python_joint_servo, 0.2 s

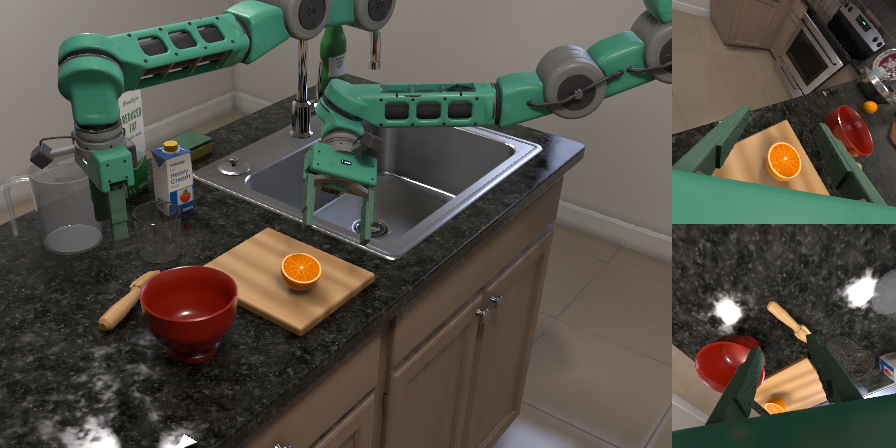R joints 16 32 51 10 142 115 -24, 601 -412 1079, -1 0 -100, -51 -86 0, 56. L joints -65 -8 60 35 87 105 81, 406 -137 1047, 80 34 -50, 53 -78 33, 86. Torso joints 553. Base. Camera 1447 330 1730, -79 -35 -51, -43 90 3
right.servo_j([0.284, 0.562, 0.892, 0.175, 2.470, 2.015, -0.415])
right.gripper.move(0.056)
left.servo_j([-1.134, -0.144, 1.046, 0.616, 1.512, 1.830, 1.406])
left.gripper.move(0.086)
torso.move(0.553)
base.move(0.000, 0.000, 0.000)

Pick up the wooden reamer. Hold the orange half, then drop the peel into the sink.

right.servo_j([0.283, 0.604, 0.784, 0.153, 2.531, 1.888, -0.662])
left.servo_j([-1.225, 0.075, 0.886, 0.408, 1.385, 1.865, 1.301])
